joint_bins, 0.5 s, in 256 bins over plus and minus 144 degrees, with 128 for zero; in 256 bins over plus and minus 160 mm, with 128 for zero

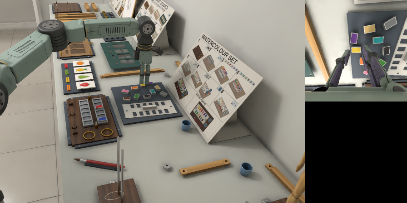R joints -60 98 91 64 82 92 -1, 797 299 58, 0 0 -100, -6 -100 0, 36. Torso joints 567. Base. Camera 460 -692 667, 30 76 -58, 94 -32 7

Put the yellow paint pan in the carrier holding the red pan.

128 127 129 129 129 127 128 76 128 128 128 128
